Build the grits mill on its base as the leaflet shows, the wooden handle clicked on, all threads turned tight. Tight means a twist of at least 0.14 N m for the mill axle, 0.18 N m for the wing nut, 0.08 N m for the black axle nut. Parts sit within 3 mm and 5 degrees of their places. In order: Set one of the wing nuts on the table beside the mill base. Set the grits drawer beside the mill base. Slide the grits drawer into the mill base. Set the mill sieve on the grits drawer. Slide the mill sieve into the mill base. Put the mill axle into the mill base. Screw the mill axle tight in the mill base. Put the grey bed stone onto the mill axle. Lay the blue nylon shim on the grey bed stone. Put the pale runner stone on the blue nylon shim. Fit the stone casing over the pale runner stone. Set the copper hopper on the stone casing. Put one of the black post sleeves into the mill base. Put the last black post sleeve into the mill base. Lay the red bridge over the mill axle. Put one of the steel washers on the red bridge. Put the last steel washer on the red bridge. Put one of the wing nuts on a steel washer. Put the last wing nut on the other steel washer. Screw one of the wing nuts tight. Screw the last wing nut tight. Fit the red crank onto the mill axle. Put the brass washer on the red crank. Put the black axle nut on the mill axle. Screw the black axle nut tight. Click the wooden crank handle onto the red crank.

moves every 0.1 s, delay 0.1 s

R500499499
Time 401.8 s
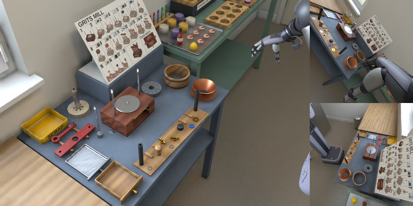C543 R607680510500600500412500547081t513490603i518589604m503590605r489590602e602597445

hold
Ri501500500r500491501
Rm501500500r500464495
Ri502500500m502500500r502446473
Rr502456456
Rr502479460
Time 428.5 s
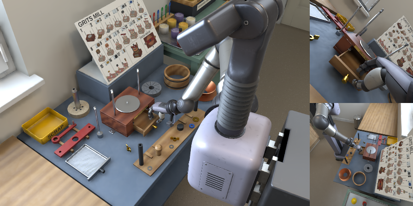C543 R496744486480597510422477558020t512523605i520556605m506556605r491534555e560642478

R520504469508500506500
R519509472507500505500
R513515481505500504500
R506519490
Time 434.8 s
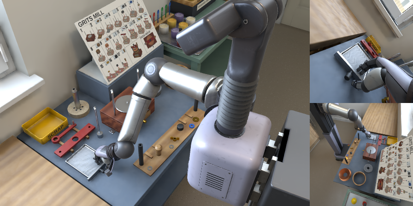C543 R445753434493600505419492558022t512522605i520556606m505557606r491534555e499654454

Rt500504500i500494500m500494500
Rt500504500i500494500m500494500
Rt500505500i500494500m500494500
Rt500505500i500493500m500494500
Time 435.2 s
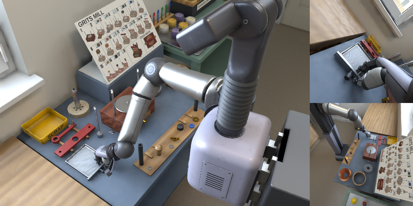C543 R445753434493600505419492558010t513527605i520549606m505550606r491534555e499654454

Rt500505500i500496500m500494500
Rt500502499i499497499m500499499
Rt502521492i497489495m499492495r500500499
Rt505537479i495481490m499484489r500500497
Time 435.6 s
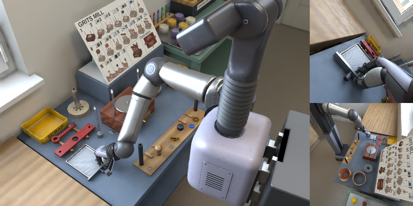C543 R445753434493600505419492558006t513528605i520547606m505547606r491534555e499654454

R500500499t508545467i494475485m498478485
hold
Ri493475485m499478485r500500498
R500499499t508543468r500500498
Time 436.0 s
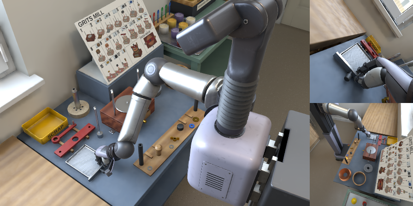C543 R445753434493600505419491558002t512531604i520546606m505546605r491534552e499654454

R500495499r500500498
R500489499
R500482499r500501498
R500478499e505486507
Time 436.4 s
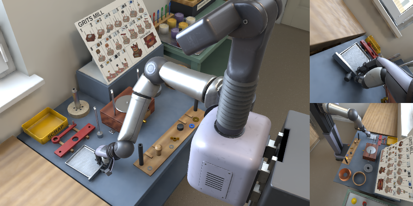C543 R445752434493600505419492558002t512531604i521546606m505546605r491534550e499653455

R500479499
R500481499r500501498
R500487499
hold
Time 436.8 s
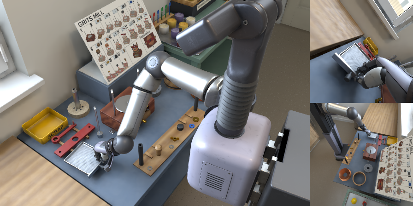C543 R444746434493600505419492558002t512531604i521546606m505547605r491535548e500649456

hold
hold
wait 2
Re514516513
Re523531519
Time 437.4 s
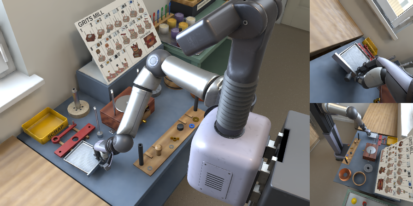C543 R444745434493600505419492558002t512531604i521546606m505547605r491535547e500647457

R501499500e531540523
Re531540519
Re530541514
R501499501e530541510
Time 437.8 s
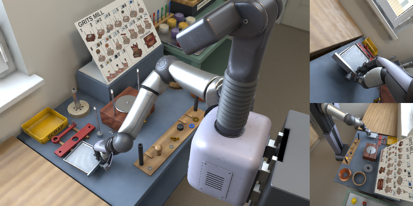C543 R444745434493600504419492558002t512531604i521546606m505547605r491536547e508657462

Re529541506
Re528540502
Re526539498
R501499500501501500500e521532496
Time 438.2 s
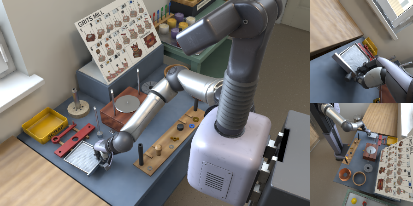C543 R444745434493600504419492558002t512531604i521546606m505547605r491536547e517670465

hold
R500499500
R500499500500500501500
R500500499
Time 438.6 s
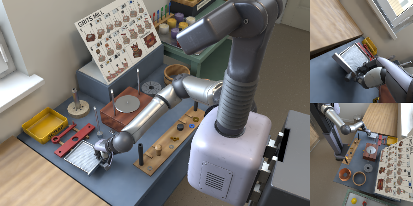C543 R445745434494600505419492558002t512531604i521546606m505547605r491536547e522678464

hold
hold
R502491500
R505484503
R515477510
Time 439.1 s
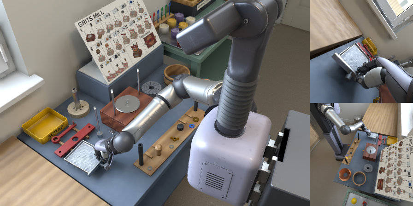C543 R445745434493600505419492558002t512531604i521546606m505547605r491536547e522678464

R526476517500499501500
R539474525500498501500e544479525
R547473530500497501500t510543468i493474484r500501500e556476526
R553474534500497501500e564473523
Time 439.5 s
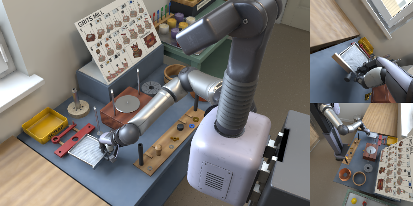C543 R451738439492600504419491558002t512531604i521546606m505547605r491535547e529673470

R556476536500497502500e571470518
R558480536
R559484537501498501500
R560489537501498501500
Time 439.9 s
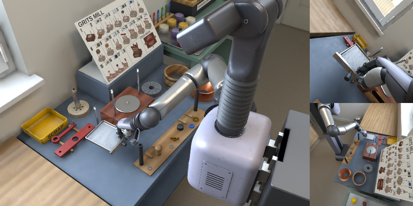C543 R468730450490599504417490555002t513531604i520546606m505546605r491536547e551664476

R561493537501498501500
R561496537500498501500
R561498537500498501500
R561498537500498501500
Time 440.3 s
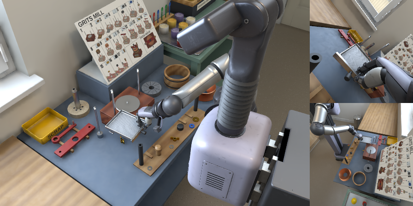C543 R487727462489599504416488553002t513531604i520546606m505546605r491536547e574653475

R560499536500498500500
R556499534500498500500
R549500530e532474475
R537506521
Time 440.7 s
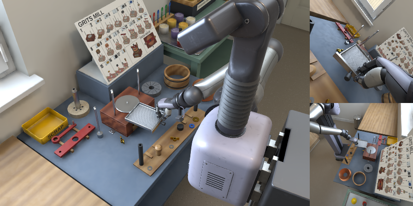C543 R505727473488599504415488551002t513531604i520546606m505546605r491536547e591643466

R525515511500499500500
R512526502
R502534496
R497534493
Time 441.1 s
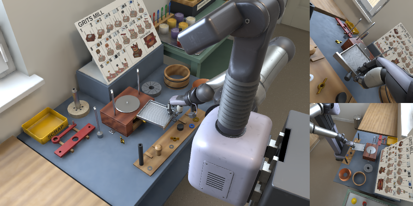C543 R515731479488599504415487551002t513531604i520546606m505546605r491536547e596640462

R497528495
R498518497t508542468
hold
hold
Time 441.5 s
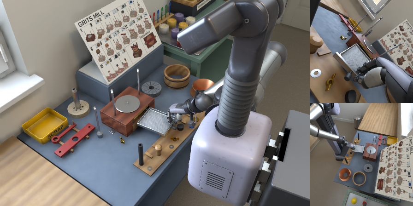C543 R515740478488599504415487550002t513532604i520546606m505546605r491536547e593646465

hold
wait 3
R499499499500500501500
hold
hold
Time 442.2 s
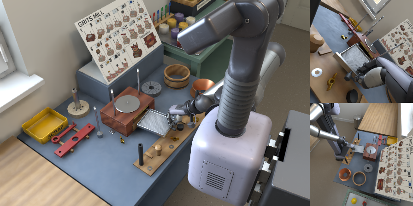C543 R515741477488599504415487550002t513532604i520546606m505546605r491536547e592647466

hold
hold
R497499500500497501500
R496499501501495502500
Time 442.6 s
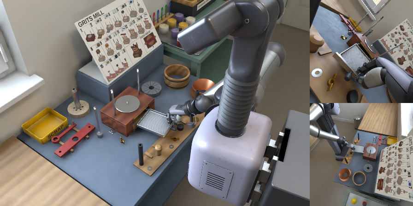C543 R515741477487599504415487550002t513532604i520546606m505546605r491536547e592647465

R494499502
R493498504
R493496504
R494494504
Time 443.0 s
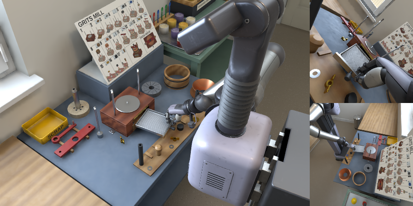C543 R513741478485599504413485547002t513532604i520546606m505546605r491536547e592647466

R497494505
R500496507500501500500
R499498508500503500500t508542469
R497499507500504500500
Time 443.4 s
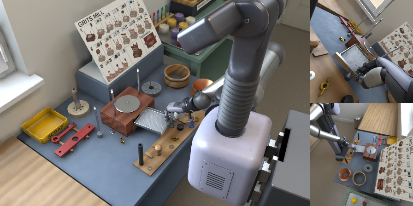C543 R512740480485599504413485547002t513532604i520546606m505546605r491536547e591647466

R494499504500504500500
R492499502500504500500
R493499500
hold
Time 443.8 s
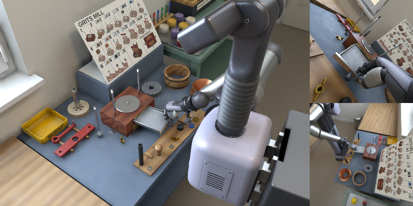C543 R511740482485599504415485551002t512532604i520546606m505547605r491536547e590647467

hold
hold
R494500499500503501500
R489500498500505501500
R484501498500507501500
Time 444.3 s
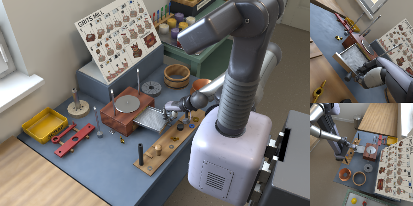C543 R510740482485599504416485552002t512532604i520546606m505547605r491536547e589648467

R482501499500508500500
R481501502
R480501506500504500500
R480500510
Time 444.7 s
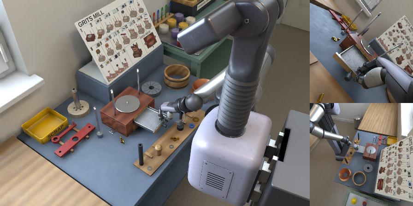C543 R505741482485599505420485558002t512532604i520546606m505547605r491536547e585650470

R480500512
R482499512
R484499510t506535480i495479489m499482490
R489499507t502513495i499493497m500494497
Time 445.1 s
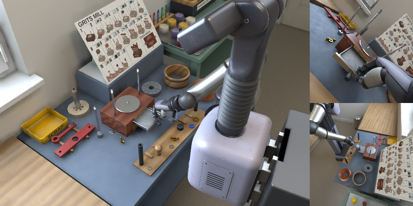C543 R499741485485599505421485559002t512532604i520546606m505547605r491536547e580651472

Rt500499500i500501500m500501500
R497499501t500498500i499502500m500502500
Rt500497500i500503500m500503500
Rt500497500i500504500m500504500
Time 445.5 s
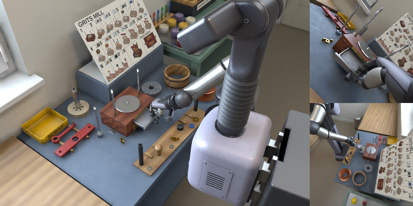C543 R496741487485599505421485559007t512529604i520548606m505548606r491536547e578652473

Rt500493500i500508500m500508500r500499503
Rt500495500m500505500r500499504
Ri500504499r500499504
Rr500499504
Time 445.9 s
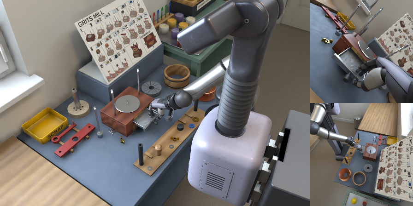C543 R496741487485599505421485559019t512523604i520555606m505555606r491536549e578652473

R500498499r500499504
R500491499
R501483498501501500500r500499502
R504481493502501501500
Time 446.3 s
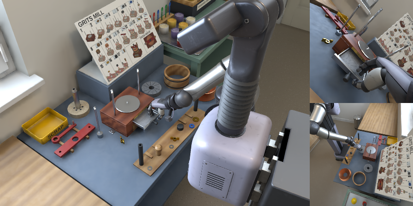C543 R496741487485599505421485559020t512523604i520556605m505555606r491534554e578652473

R509484486505500503500
R515492477507500506500
R519499470510499509500
R520505468510499510500
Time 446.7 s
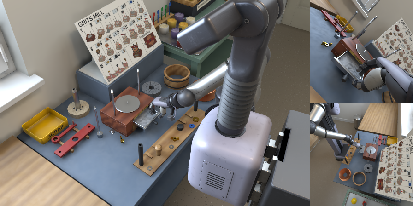C543 R498736484483598510421481559021t512522604i520556605m505555606r491534555e583650471

R518509470509499509500
R512515479506500507500
R505519488
R495518499
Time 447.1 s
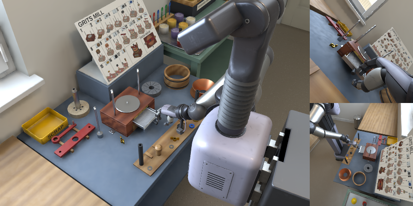C543 R504738476474595519424468556021t512522604i520556605m505555606r491534555e584651470

R487512507
R480506513
R476502516
R474500518m500501500
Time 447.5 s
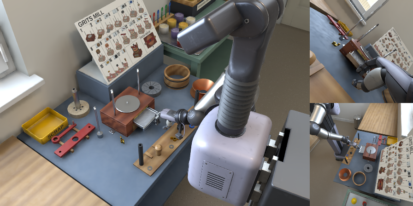C543 R502743477472594520424466556020t512522604i520555605m505555605r491534555e578653473

R475499517
R478499515
R483499511
R487499509
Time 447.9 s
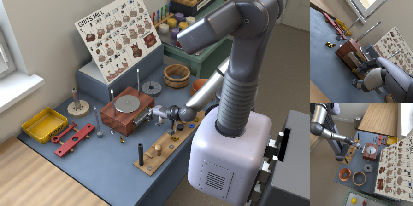C543 R494743482472594520424466556020t512522604i520555605m505556605r491534555e573654475

R489499507
hold
hold
Ri500503501
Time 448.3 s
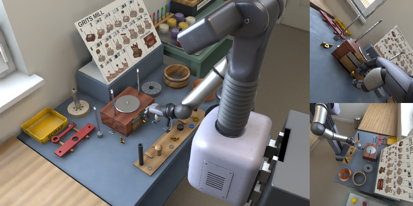C543 R491743485472594520424466556019t512522604i520553604m505554605r491534555e570655475

hold
Ri500504502m500503501
Rt500501500i500505502m501503501
R501498498i500506502
R506496495m501503501
R510487491i501507501m501503501
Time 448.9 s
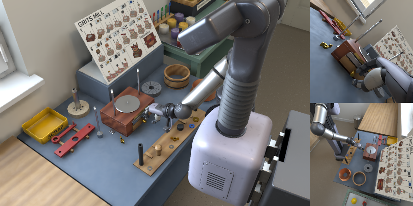C543 R491743485472594520424466556019t512523604i519553606m505555605r491534555e570655475

R513475489m500501500
R509468487500502500500t500492500i500508499m500507500
R501469485499505501500t500490500i500507499m499509499
R489475482497510501500
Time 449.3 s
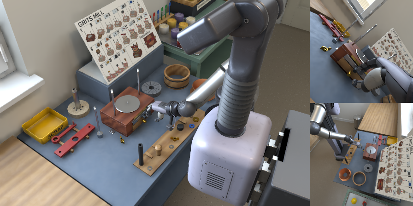C543 R494736481472594520425466556028t512520604i520562606m506560606r491534555e577653473

R477480478495515502500
R467481474493521502500m500501500e459507513
R459480468491526504500
R451484465490532505500
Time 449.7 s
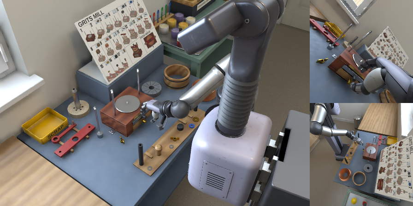C543 R487729475474594520436467570040t512514604i520566605m505566605r491534555e573653475

R442490465489537507500
R435502471489541509500
R432517479490542511500e399532480
R435528487492541511500e412538469
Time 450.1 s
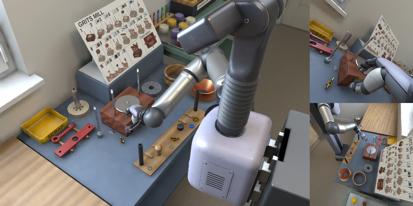C543 R469727466474595519471474592040t512513604i520566605m505566605r491534555e546658477

R441535493494538511500
R450535497495533510500
R458533499497528510500
R466527501498523508500
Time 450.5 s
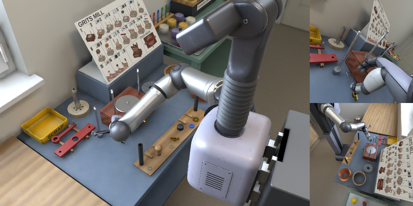C543 R451737464472593523513479597040t512513604i520566605m505566605r491534555e520669467

R474521502499518507500
R485514506500513505500
R498508513500508503500
R504506517
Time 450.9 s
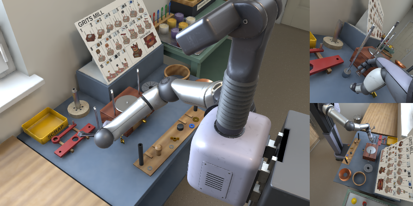C543 R443744465471592528533482593040t512513604i520566605m505566605r491534555e510676457

R502507517
R499507512
hold
hold
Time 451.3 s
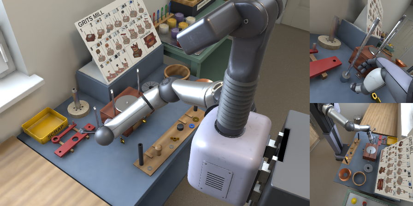C543 R443747470471591528536483592040t512513604i520566605m505566605r491534555e511676457

hold
R500499500
hold
R499500500
R496504500
R492509500
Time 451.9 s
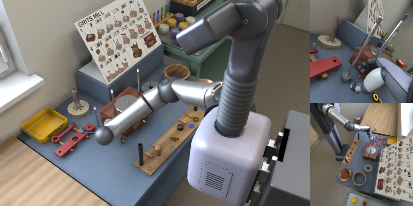C543 R443747471471591528536483592040t512513604i520566605m505566605r491534555e510677457

R488512501
R486514503
R487513503
R489511503
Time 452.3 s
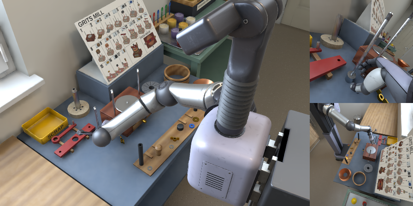C543 R440750472471591529536483592040t512513604i520566605m505566605r491534555e508678454

R492507502
hold
hold
Rt500504500i500496500m500496500
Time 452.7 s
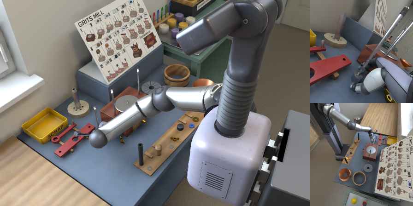C543 R437753473471591529536483592039t512514604i520566605m505566605r491534555e505680450

Rt500504500i500495500
Rt500504500i500495500m500496500
Rt500504500i500495500m500496500
R501500500i500495500m500496500
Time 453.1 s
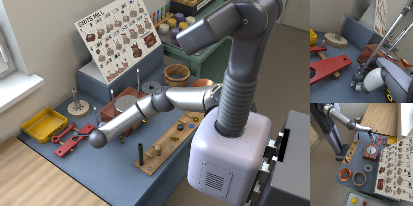C543 R436753472471591528536483592032t513517604i520561605m505562605r491534555e505680449

Rt500503500i500495500m500496500
Rt500503500i500495500m500496500
Rt500503500i500495500m500496500
Rt500504500i499500500m500496500
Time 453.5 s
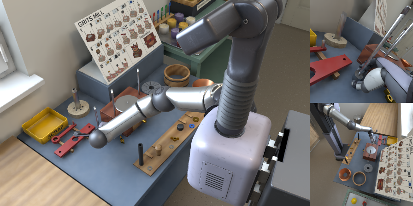C543 R437753473471591528536483592024t513520604i520556606m505557605r491534555e505680449

Rt499499500m500496500
Rt499500500i500498499m500501500
Rt500508498i500493498m500497498
Rt501517495i499489497m500493497r500500498
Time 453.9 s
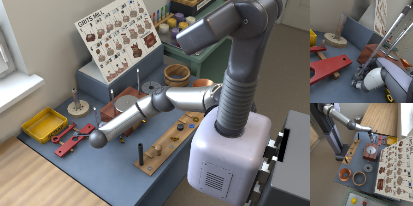C543 R437753473471591528536483592022t513520604i520556605m505555605r491534555e505680449

Rt502522493i498488497m500490496
R500498499r500500497
R500493499
R500487499r500500498
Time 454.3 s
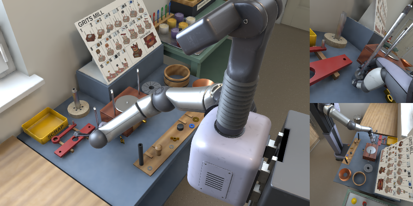C543 R437754473471591528536483592019t513523604i520554605m506554604r491534553e505680449

R500481499r500500498
R500480499
R501484499r500500498
hold
